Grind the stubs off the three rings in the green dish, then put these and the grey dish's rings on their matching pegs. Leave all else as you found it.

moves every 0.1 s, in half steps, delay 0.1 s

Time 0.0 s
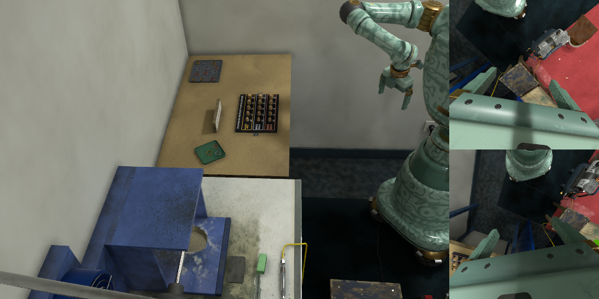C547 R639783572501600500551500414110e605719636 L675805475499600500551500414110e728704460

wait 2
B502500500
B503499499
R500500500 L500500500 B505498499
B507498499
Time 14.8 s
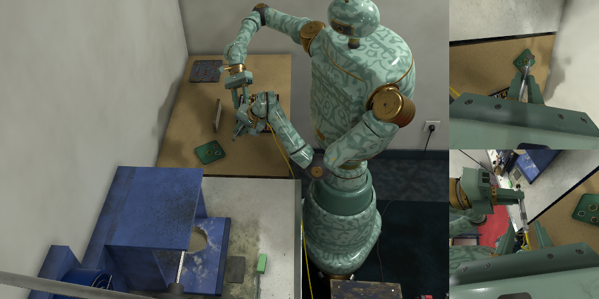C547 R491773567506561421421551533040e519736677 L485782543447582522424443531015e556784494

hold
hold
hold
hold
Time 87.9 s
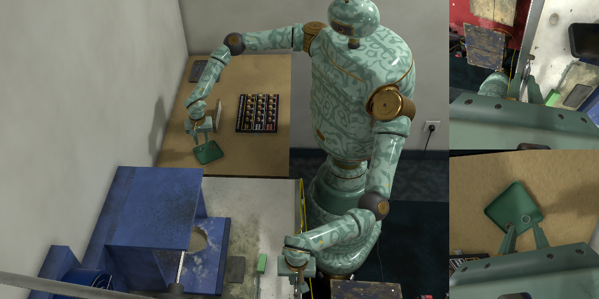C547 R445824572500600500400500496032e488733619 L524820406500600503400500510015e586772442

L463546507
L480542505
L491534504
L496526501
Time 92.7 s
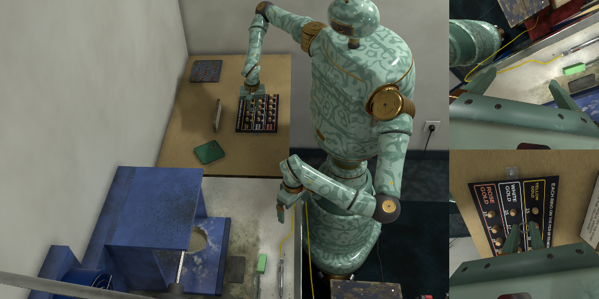C547 R505822623500600499400500496022e531735685 L530804464500600500428500431110e594768437

R529516547
R518518527
R508512510
R503504503
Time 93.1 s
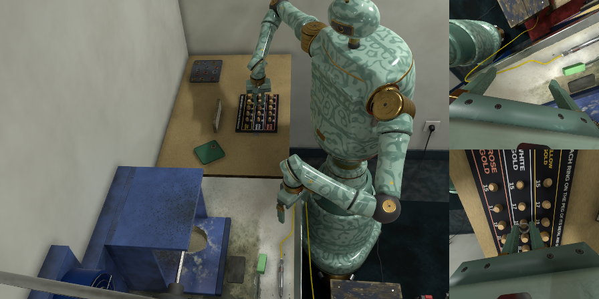C547 R510826632500600500400500496022e539735688 L530804464500600500428500431110e594768437

hold
hold
hold
hold
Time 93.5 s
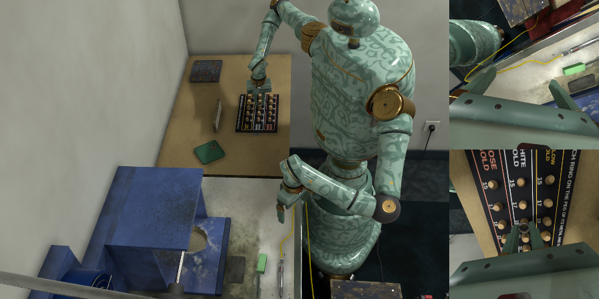C547 R510826632500600500400500496022e539735688 L530804464500600500428500431110e594768437

hold
R500508500
R499518502
R499520502
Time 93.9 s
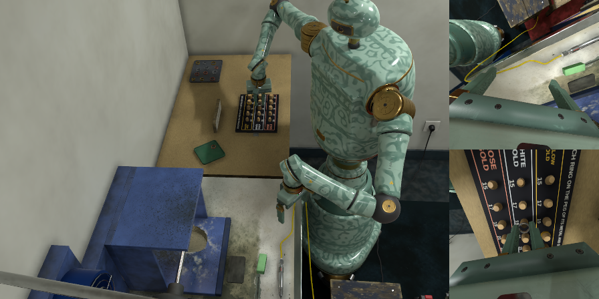C547 R510827632500600500400500496022e538735688 L530804464500600500428500431110e594768437

R500520500
R500520500
R500518500500500500510
R500510500500500500508
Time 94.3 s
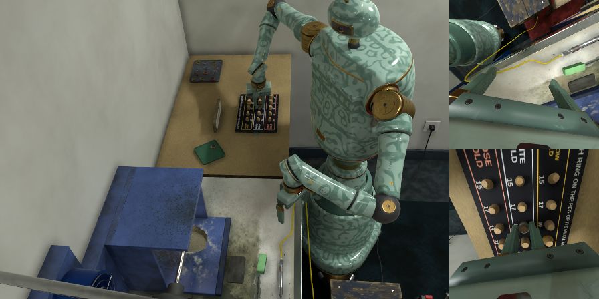C547 R510832632500600500400500496022e535736687 L530804464500600500428500431110e594768437

hold
hold
hold
hold
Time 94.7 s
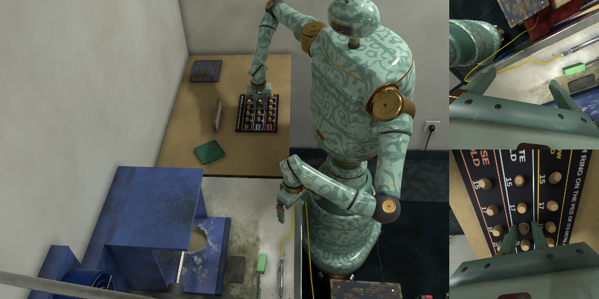C547 R510833632500600500400500496030e534736686 L530804464500600500428500431110e594768437

R501496498
R501480498
R497462497500502500500e513492507
R484448483502514499500
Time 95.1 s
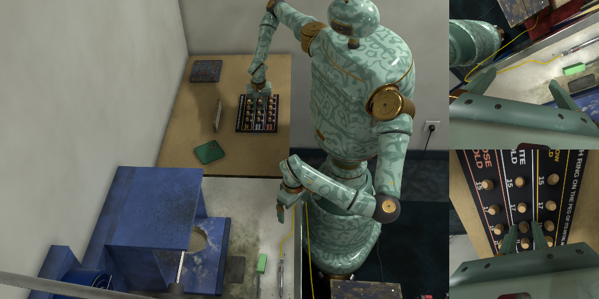C547 R509829632500600500400500497030e536735687 L530804464500600500428500431110e594768437

R467444467503524497500
R446464447505530497500
R431490432505532497500
R426500425505534497500
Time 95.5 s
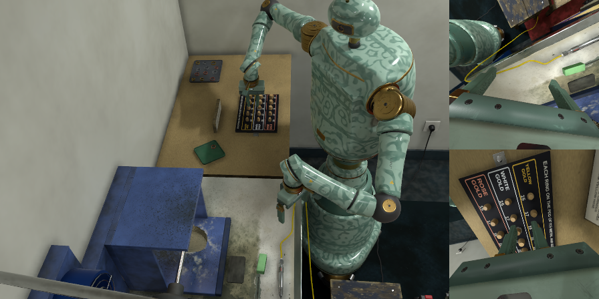C547 R499821620503600503402502519030e523735680 L530804464500600500428500431110e595768437

R426500425504534499500
R426498427504532499500
R426498427504532499500
R426498425504532499500
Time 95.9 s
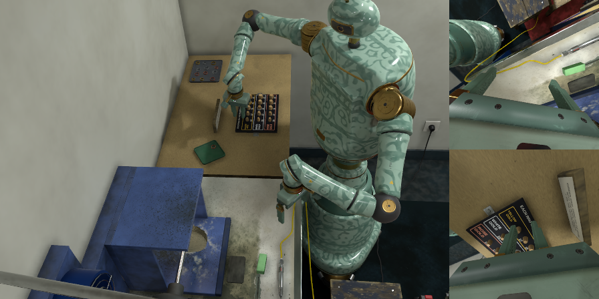C547 R482821603506600506410503543030e504737662 L530804464500600500428500431110e594768437

R426500425504532499500
R426500427504532499500
R428498428506532500500
R431500432506532500500
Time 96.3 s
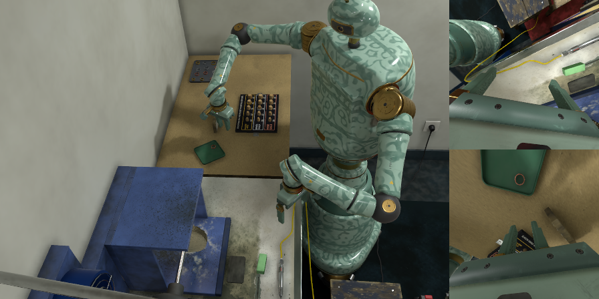C547 R466821586510599509424502565030e493740642 L530804464500600500428500431110e594768437

R437502438504528499500
R455512457502522501500
R473520476501514502500
R487514493501506502500
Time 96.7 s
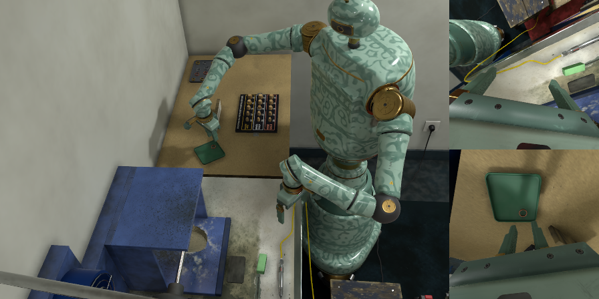C547 R456823575512599509436501577030e490743626 L530804464500600500428500431110e594768437

hold
hold
R501500502500500500500
hold
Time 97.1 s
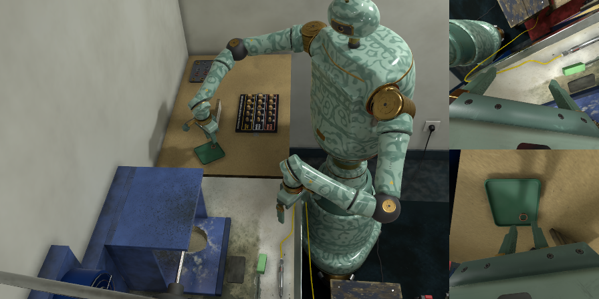C547 R456824575512599509437500577030e490744625 L530804464500600500428500431110e595768437

R500500500
hold
hold
hold
hold
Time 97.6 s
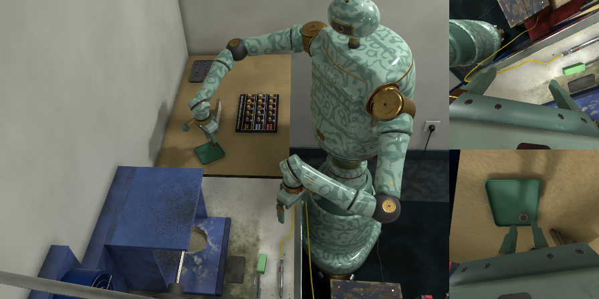C547 R456824575512599509437500577030e490744625 L530804464500600500428500431110e595768437

R504514501500502500500
R506530502500506500500
R506536502
R503536503
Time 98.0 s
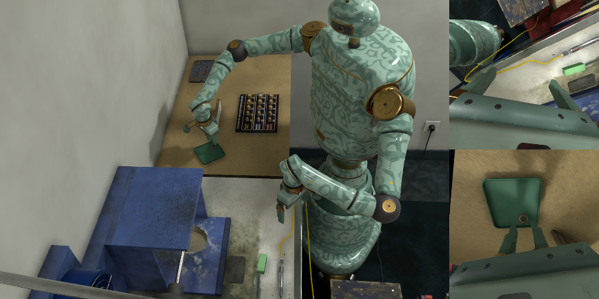C547 R456828576512599509439500579030e490747624 L530804464500600500428500431110e595768437

R504532501499502502500
R502526501
R500514500500500500500
hold
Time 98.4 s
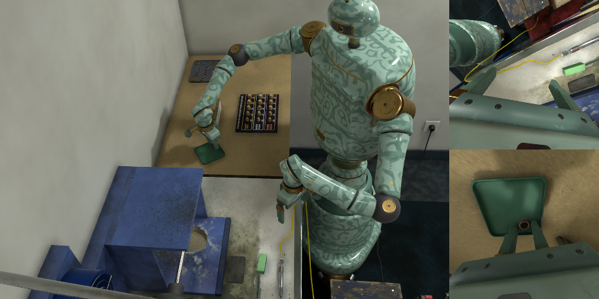C547 R457835576512599509440500580030e491750623 L530804464500600500428500431110e595768437

hold
R502498501500500500470
hold
hold
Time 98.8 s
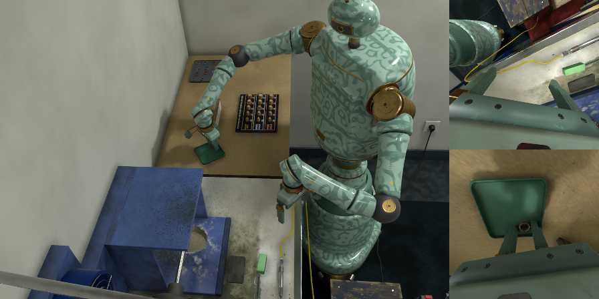C547 R457835576512599509439500580020e491750623 L530804464500600500428500431110e595768437

R499500502
R499496502
R502480501
R507462504
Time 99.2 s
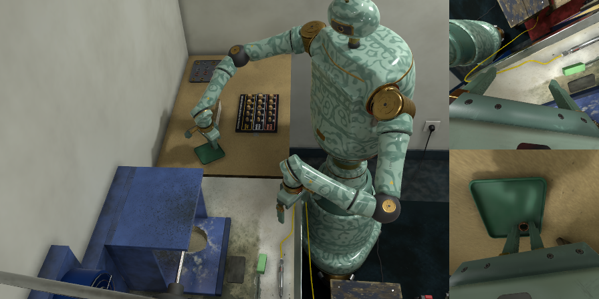C547 R457834576512599509439500580020e491749624 L530804464500600500428500431110e595768437

R523446514
R544440528
R567460544
R585486555
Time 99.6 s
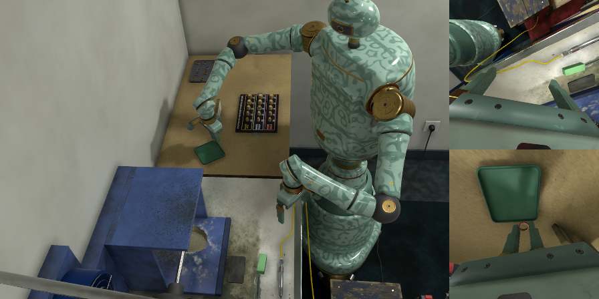C547 R462824579511599509439500579020e491743632 L530804464500600500428500431110e595768437

R592498561500498500500
R592500561
R592500559
R592500559
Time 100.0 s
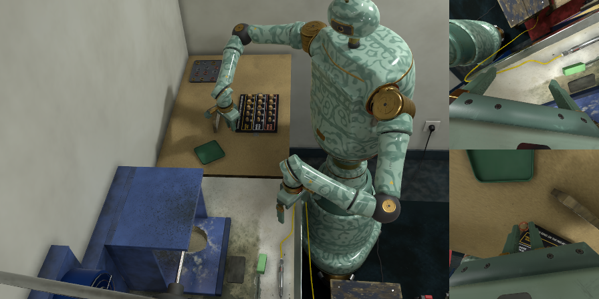C547 R483823594511599509439500579020e500741655 L530804464500600500428500431110e595768437

R592500559
R592502561501498498500
R592502561
R590500558
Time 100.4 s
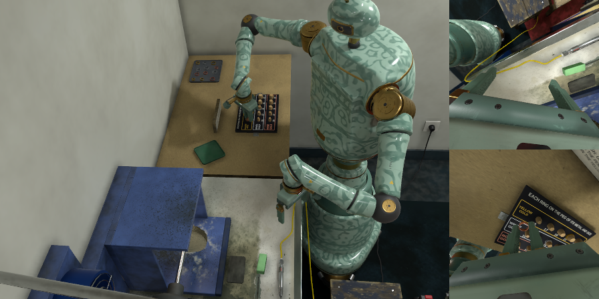C547 R502823607511599509438500578020e511740670 L530804464500600500428500431110e595768437

R585500555
R576504549
R555512535
R532518521
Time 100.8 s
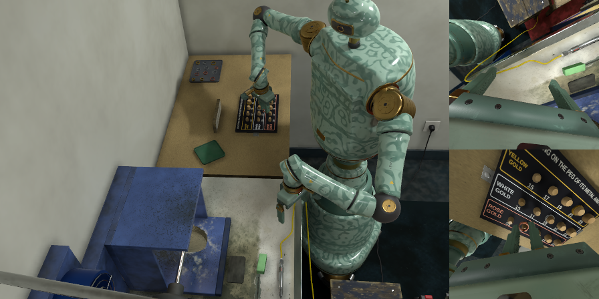C547 R520824619511599509438500578020e523738680 L530804464500600500428500431110e595768437

R514514510
hold
hold
hold
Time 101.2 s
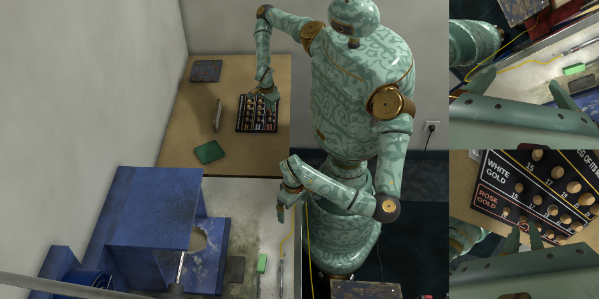C547 R523826621512599509438500578020e524739680 L530804464500600500428500431110e595768437

hold
hold
hold
hold
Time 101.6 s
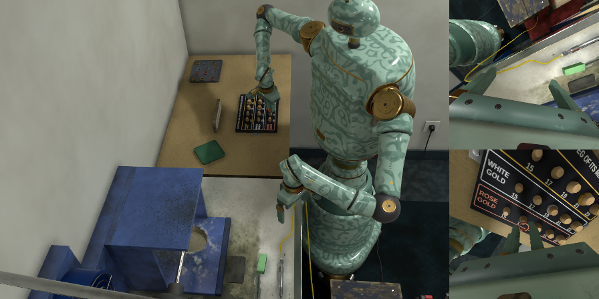C547 R523826621512599509438500578020e524739680 L530804464500600500428500431110e595768437

R502508501
R502516499
R501520498
R500522500
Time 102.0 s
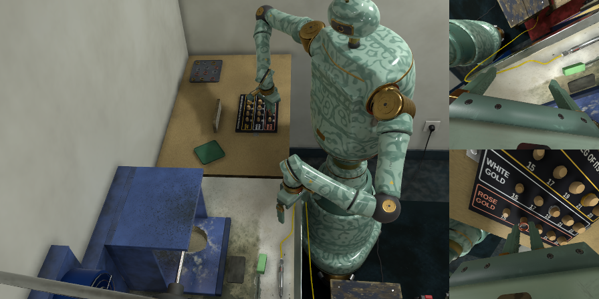C547 R523829621512599509438500578020e523740679 L530804464500600500428500431110e595768437

R499520502
R500516500500498500510
R502510501500498500507
hold
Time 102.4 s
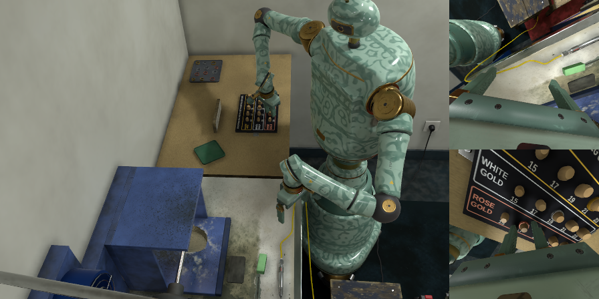C547 R523833621512599510437500578027e521741678 L530804464500600500428500431110e595768437

hold
R500496500
R500482500
R499464502
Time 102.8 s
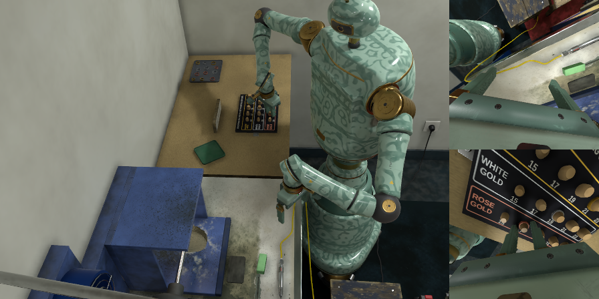C547 R523831621512599509437500578027e522741679 L530804464500600500428500431110e595768437

R494446515498496501500
R486434529498492501518
R471440548498490501500
R451452562498488501538
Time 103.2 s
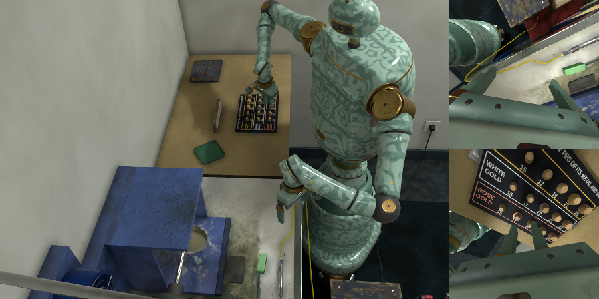C547 R519818627510599508433501575045e533734686 L530804464500600500428500431110e595768437

R439466569498486501500e562482524
R436476572498486501520e549492519
R436478572498488501500e540498514
R439478575497488503514e530494506
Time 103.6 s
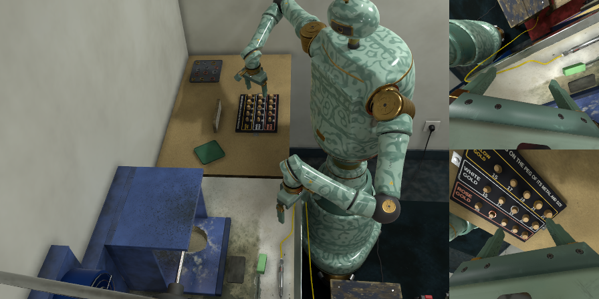C547 R506813640508599506427502568086e543731690 L530804464500600500428500431110e594768437

R446478581497486503500e531492508
R455478585497486503509
R464478590497486503500
R478478593499486504500
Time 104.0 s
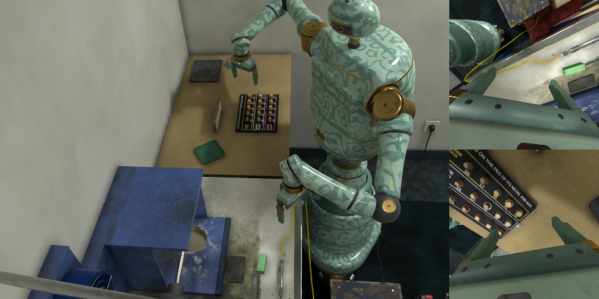C547 R493807661505600503420502560109e552729692 L530804464500600500428500431110e595768437

R490478595499486504500
R498480597497486503500e540496504
R502480598497486503500e534498503
R505480594499488502500e529492501
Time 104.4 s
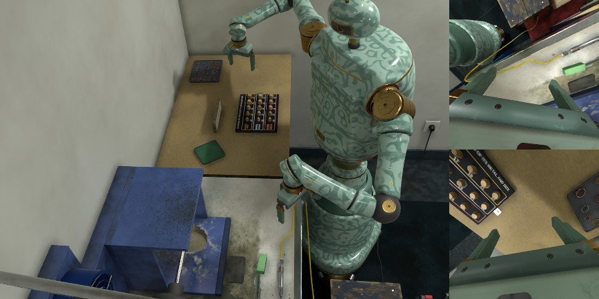C547 R492803680503600501414502552109e558728693 L530804464500600500428500431110e594768437

R506482588499488502500e518492501
R504484580499490502500e510496501
R503486561499492502500
R502492540499494502500
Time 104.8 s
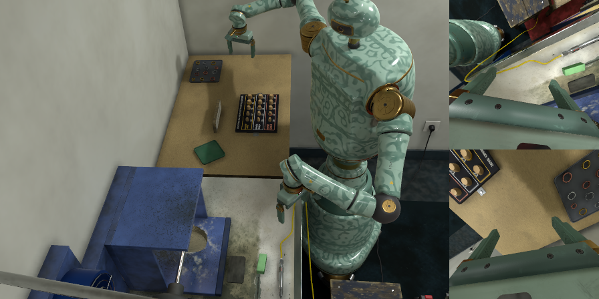C547 R492799700501600500410501544109e563726693 L530804464500600500428500431110e594768437

R501496521
hold
hold
hold
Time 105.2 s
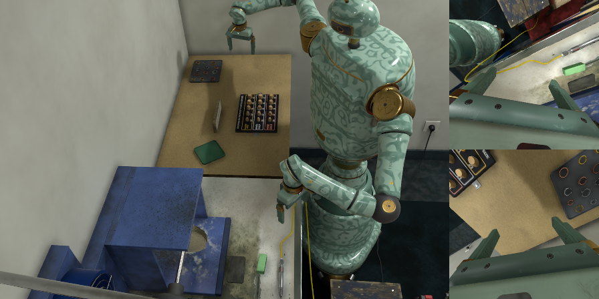C547 R492798702500600500410500543109e563726693 L530804464500600500428500431110e594768437

B499499502
B496495507
B493490514
B489485521
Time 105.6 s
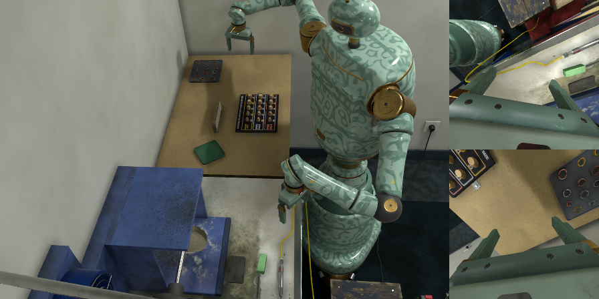C547 R490798702500600500409500541109e561726695 L533804465500600500430500429110e598768439

B485481528
B482476534
B480473539
B479470542
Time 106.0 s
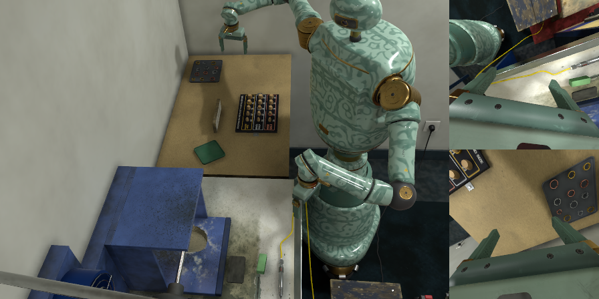C547 R481798703500600500406500533109e554726700 L544804470500600500436500423110e609768448

B477468546
B475466549
B475465549
B475465549
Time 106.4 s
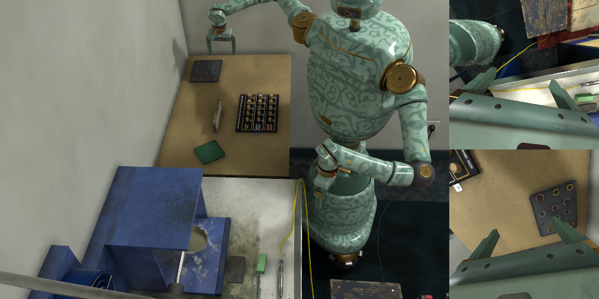C547 R466798701500600500402500519109e539726709 L562804480500600500448500415110e629768467

R500500500 B476467547
B478469545
B479471541
B481474537
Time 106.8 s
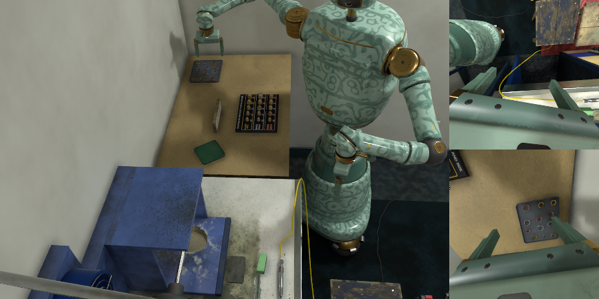C547 R450798698500600500400500503109e518726718 L579804494500600500462500408110e649768495

B484478531
B487483524
B491488518
B495493510
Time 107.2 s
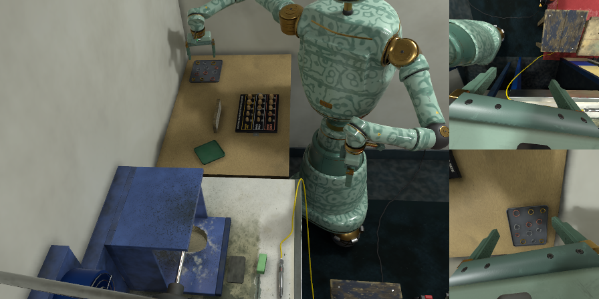C547 R442799695500600500400500495109e509726720 L587804503500600500469500405110e657768509

hold
hold
hold
hold
